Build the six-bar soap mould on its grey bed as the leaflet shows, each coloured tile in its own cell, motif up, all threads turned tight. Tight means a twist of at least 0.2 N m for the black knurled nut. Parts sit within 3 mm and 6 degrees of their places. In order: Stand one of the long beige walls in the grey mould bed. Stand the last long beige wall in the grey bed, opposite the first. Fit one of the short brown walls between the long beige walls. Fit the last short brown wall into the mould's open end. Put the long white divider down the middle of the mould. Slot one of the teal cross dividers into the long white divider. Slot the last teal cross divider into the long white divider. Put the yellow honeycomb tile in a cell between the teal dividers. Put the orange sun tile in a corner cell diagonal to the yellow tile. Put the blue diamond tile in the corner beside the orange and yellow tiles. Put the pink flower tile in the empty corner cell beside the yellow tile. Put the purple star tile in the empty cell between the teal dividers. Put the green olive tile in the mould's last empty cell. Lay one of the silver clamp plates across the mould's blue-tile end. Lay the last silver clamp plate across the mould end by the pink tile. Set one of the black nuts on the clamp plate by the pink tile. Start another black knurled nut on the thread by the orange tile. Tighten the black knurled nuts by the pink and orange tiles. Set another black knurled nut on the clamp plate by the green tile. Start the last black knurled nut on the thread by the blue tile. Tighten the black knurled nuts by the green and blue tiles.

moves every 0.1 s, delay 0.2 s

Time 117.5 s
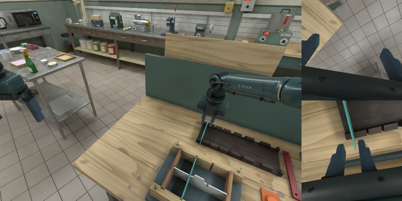C536 R563621367500600499585500448024e586542300 L404572325500600500400500502110e368521259 E500536

R501513502
R500507501
R500503500
hold
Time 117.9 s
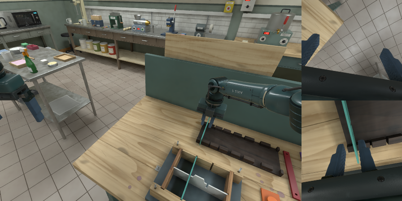C536 R565628371500600499586500448024e581548302 L404572325500600500400500502110e368521259 E500536

hold
R500503499
R500506498
R500510498
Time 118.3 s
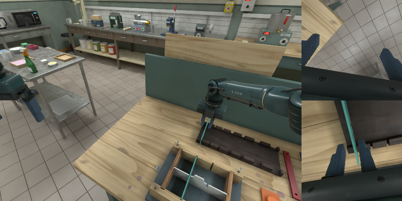C536 R565629371500600500586500448024e581549302 L404572325500600500400500502110e368521259 E500536

R500511499
R500513499
R500513500
R500512500
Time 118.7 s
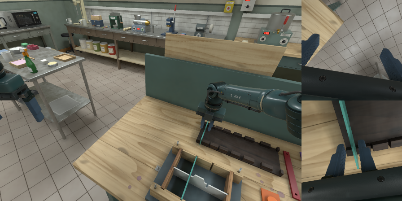C536 R565633370501600500585499448024e580551302 L404572325500600500400500502110e368521259 E500536

R500511500
R500509500
R500505501
R500503500
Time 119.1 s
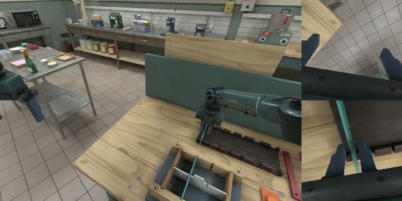C536 R565639370501600500586499448024e578554302 L404572325500600500400500502110e368521259 E500536

hold
R500500500
R500500500500500500476
hold
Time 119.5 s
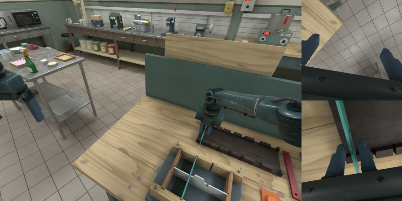C536 R565640370501600500586499448024e578555302 L404572325500600500400500502110e368521259 E500536

hold
hold
hold
hold
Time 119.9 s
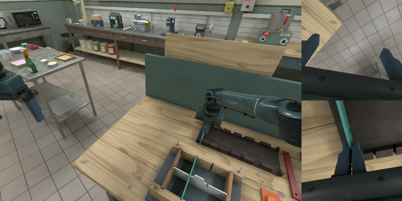C536 R565640370501600500586499448003e578555302 L404572325500600500400500502110e368521259 E500536

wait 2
R500494500
R500486500
R500474500
R500466500
R500460499
